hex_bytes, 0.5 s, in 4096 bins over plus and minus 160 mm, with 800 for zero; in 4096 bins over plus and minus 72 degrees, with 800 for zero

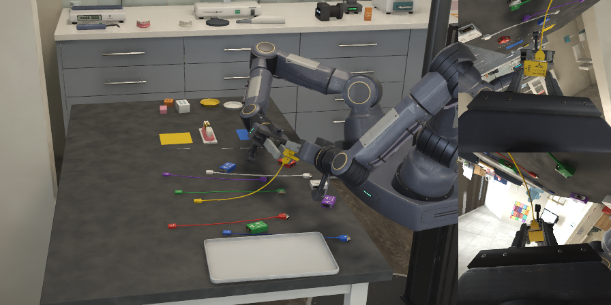R 146 686 1519, 30 11 -95, 81 48 32, 32. L 182 654 1496, -44 17 88, -81 -50 -31, 44. Camera 1616, 0 41 91, 100 -1 0

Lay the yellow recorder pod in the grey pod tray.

87D89863F806A1AA0BB66A95A8D50B8FF9DCA6FAFC
